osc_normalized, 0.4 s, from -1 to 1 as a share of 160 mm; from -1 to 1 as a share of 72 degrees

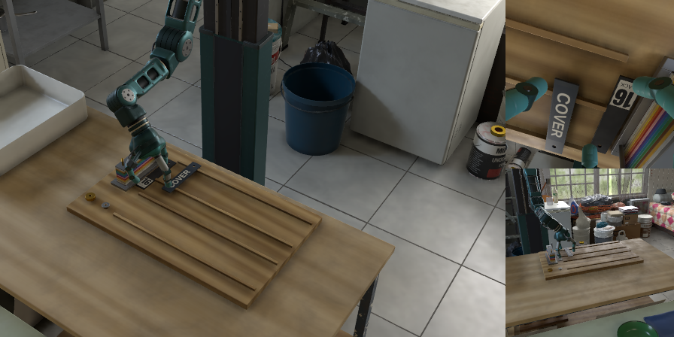R 509 97 71, -11 12 -99, -34 -94 -7, 97, tips 0 -56 152, 49 29 153, -49 28 153. Base. Camera 1698 1014 1326, -69 -35 -64, -48 88 3

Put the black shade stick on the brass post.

[-0.002, 0.004, -0.123, 0.006, 0.005, 0.001, -0.32, 0.000, 0.000, 0.000, 0.000, 0.000, 0.000, 0.000, 0.000, 0.000, 0.000, 0.000, 0.000]
